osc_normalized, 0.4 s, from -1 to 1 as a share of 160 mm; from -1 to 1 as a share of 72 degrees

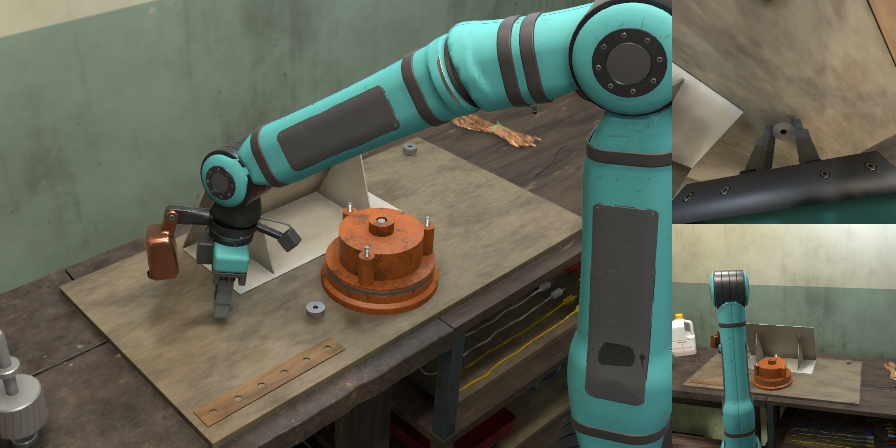R 580 248 39, 10 15 -98, -85 53 0, 27. Camera -311 791 841, 64 -55 -54, -65 -76 0

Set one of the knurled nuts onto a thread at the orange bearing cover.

[-0.140, -0.207, 0.300, -0.001, 0.000, 0.209, 0.98]
